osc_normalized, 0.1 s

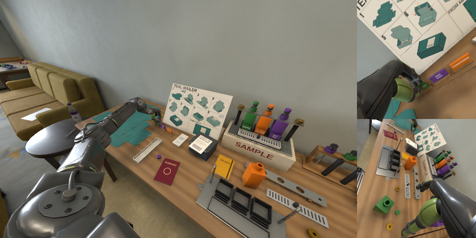R 392 -399 241, 0 0 -100, 47 88 0, 96, tips 15 -12 123, 23 106 124, 6 106 125, -10 40 66, -21 39 60. L 583 556 46, 9 -1 -100, -99 14 -9, 0, tips 15 -39 124, 24 -53 125, 6 -53 125, -10 -40 63, -21 -39 57. Base. Head 34 35. Camera 95 49 542, 68 46 -57, 56 -83 0

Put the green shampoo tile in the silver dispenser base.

[0.000, 0.000, 0.000, 0.000, 0.000, 0.000, -1.00, 0.000, 0.000, 0.000, 0.000, 0.000, 0.000, 0.000, 0.000, 0.000, 0.000, 0.000, 0.000, 0.000, 0.000, 0.000, -0.002, 0.001, 0.006, 0.000, 0.000, 0.000, 0.99, 0.000, 0.000, 0.000, 0.000, 0.006, 0.002, -0.002, 0.007, -0.002, 0.000, 0.000, 0.000, 0.000, 0.000, 0.000, 0.000, 0.000, 0.000, 0.000, 0.000]
